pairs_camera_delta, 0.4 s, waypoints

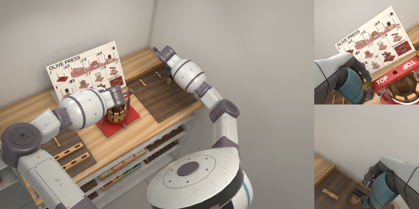R 95 -204 1801, -16 58 80, 78 -43 46, 31, tips 21 32 153, 34 84 155, 9 84 155. L -284 7 1478, -16 58 80, 67 66 -34, 18, tips 26 -37 153, 34 -78 155, 8 -74 153. Base. Camera 1430, 15 -58 -80

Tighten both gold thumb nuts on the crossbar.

R: position x=-2 y=+3 z=+5 rotation rx=+0.4 ry=+0.2 rz=-0.1 grip=+1 thumb thumb_x=+0 thumb_y=+0 thumb_z=+0 index index_x=+0 index_y=+0 index_z=+0 middle middle_x=+0 middle_y=+0 middle_z=+0 | L: position x=+1 y=-1 z=+0 rotation rx=-2.7 ry=+11.6 rz=+15.1 grip=-15 thumb thumb_x=-6 thumb_y=-14 thumb_z=-4 index index_x=-2 index_y=+9 index_z=-3 middle middle_x=+0 middle_y=+3 middle_z=-2 | base forward=+0 left=+0 turn_left=+0.0
